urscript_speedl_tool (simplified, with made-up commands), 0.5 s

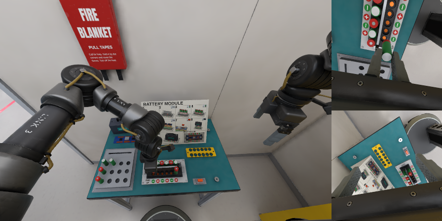R 344 336 252, 0 100 0, -25 0 -97, 110. L -60 572 207, 0 100 0, 5 0 -100, 20. Base. Head -2 45. Camera 710, 0 70 71, 100 0 0

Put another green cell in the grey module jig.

right: speedl(in_tool([0.000, 0.000, 0.000, 0.00, 0.00, 0.00]), a=5)
right: rq_move(0)
left: speedl(in_tool([0.154, -0.010, 0.062, 0.00, 0.00, 0.00]), a=5)
left: rq_move(233)
set_base([0.000, 0.000, 0.000])
set_head([0.00, 0.00])
